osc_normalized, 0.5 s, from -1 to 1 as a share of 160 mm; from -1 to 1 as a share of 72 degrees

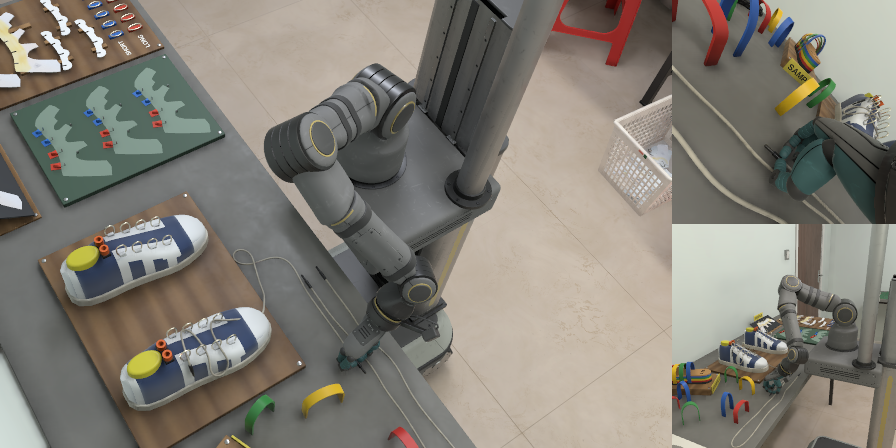R 273 290 797, 0 0 -100, 100 0 0, 0, tips 15 31 90, 16 45 91, 5 37 62. Base. Camera 720 670 2103, -37 -41 -83, -82 56 9

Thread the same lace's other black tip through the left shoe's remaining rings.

[0.020, -0.023, 0.191, -0.007, 0.001, 0.006, 1.00, 0.000, 0.012, 0.000, 0.000, -0.007, 0.000, 0.003, -0.001, -0.029, 0.000, 0.000, 0.000]
